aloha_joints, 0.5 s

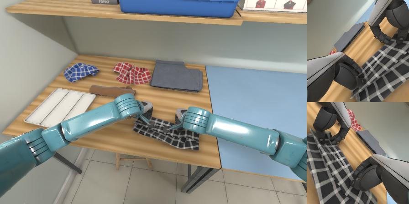R joints 63 25 -83 104 24 -78 74, 489 -52 797, -4 0 -100, 99 12 -4, 19, tips 15 31 124, 21 64 126, 4 64 125. L joints 46 28 -59 105 21 -75 47, 506 98 798, -3 1 -100, -97 23 3, 19, tips 15 -30 124, 21 -64 125, 4 -64 125. Torso joints 280. Base. Head 9 49. Camera 156 12 1332, 65 10 -75, 15 -99 0
[0.808, 0.497, -1.026, 1.824, 0.373, -1.313, 0.826, 0.19, 0.015, -0.030, 0.124, 0.021, -0.064, 0.125, 0.004, -0.064, 0.125, 1.105, 0.441, -1.447, 1.808, 0.422, -1.357, 1.285, 0.19, 0.015, 0.031, 0.124, 0.021, 0.064, 0.126, 0.004, 0.064, 0.125, 0.280, 0.000, 0.000, 0.000, 0.151, 0.851]

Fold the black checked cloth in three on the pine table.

[0.799, 0.504, -1.027, 1.836, 0.370, -1.316, 0.830, 0.36, 0.015, -0.024, 0.125, 0.021, -0.074, 0.125, 0.004, -0.076, 0.126, 1.095, 0.446, -1.451, 1.827, 0.410, -1.368, 1.296, 0.41, 0.014, 0.016, 0.124, 0.021, 0.072, 0.126, 0.004, 0.072, 0.125, 0.279, 0.000, 0.000, 0.000, 0.152, 0.851]
